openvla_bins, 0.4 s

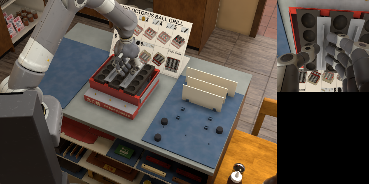R -46 -106 1678, 4 70 72, -88 -32 35, 12, tips 0 -19 176, 30 17 178, 0 16 178, -30 17 178. Base. Camera 2146, -1 -70 -72

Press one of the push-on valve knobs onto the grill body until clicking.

128 116 115 128 128 128 21 128 128 128 128 128 128 128 128 128 128 128 128 128 128 128
